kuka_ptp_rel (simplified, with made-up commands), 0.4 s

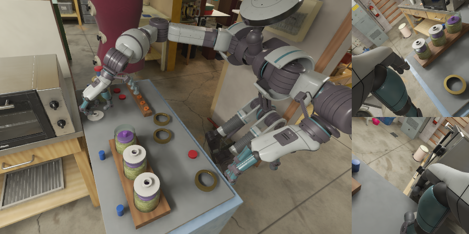R joints 122 24 -95 84 -114 58 -133, 888 51 100, 1 1 -100, 93 36 1, 26, tips 24 26 133, 25 91 135, 9 54 93. L joints 119 114 -69 128 93 -70 16, 449 558 253, -1 0 -100, -100 0 1, 119, tips 22 14 152, 30 -130 154, 6 -130 154. Torso joints 395. Camera 783 772 673, -27 -71 -64, -96 27 11

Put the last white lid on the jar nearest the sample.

R: PTP_REL {A1 -2.36, A2 3.70, A3 -0.15, A4 -2.83, A5 0.97, A6 -3.68, A7 -5.59}
R: GRIP(26.3)
L: PTP_REL {A1 0.00, A2 0.03, A3 -0.03, A4 -0.03, A5 0.02, A6 0.03, A7 -0.05}
